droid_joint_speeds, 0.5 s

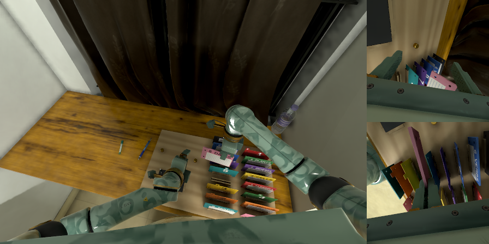R joints 22 26 -37 94 86 -125 15, 366 -193 931, -16 9 -98, 89 -41 -18, 4. L joints 16 15 -72 93 -2 -61 -14, 363 -34 896, 65 -33 -69, 63 -28 72, 96. Torso joints 512. Base. Camera 96 -6 1541, 60 -5 -80, -9 -100 0

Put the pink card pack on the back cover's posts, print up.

[0.22, -0.25, -0.08, -0.38, 0.15, -0.05, 0.16, 1.00, -0.14, -0.11, -0.03, -0.26, -1.34, 0.49, 0.62, 0.13, 0.000, 0.000, 0.000, 0.000]
